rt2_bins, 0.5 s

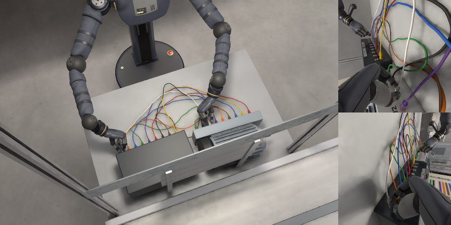R 752 -344 58, 74 -3 -67, -9 99 -14, 0, tips 13 36 124, 17 56 125, 7 45 64, -10 43 57, -22 42 51. L 758 115 57, 77 6 -64, 4 99 14, 1, tips 12 -35 124, 16 -57 126, 6 -45 64, -10 -43 57, -22 -42 51. Base. Camera 1278 -254 1688, -36 11 -93, 33 94 -2

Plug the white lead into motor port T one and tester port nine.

0 128 128 128 128 128 128 254 131 126 128 128 130 128 128 128 130 128 127 128 129 128 129 129 128 128 128 128 128 255 129 122 126 130 134 125 128 128 127 128 128 127 128 128 128 128 128 128
